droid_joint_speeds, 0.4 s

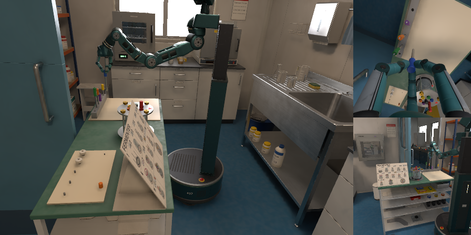R joints -30 62 74 -16 -95 -162, 618 280 291, 6 3 -100, -99 -10 -7, 13, tips 0 -15 151, 11 7 152, -13 8 152. Torso joints 646. Base. Camera -42 1621 655, 12 -90 -43, -99 -16 5

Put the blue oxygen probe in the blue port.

[-0.39, -0.05, 0.35, 0.00, -0.30, -0.08, 1.00, 0.000, 0.000, 0.000, 0.000, 0.000, 0.000, 0.000, 0.000, 0.000, 0.000, 0.000, 0.000, 0.000]
